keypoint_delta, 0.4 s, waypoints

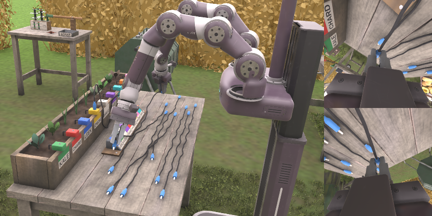R 36 621 1704, 10 93 37, -82 -13 56, 11. L -143 613 1102, -23 86 -46, 94 31 12, 12. Base. Camera 716, 2 39 92, 100 -5 0

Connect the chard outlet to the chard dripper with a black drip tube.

R497436456431515444450512449 L492435469446507562465503549 B500500500
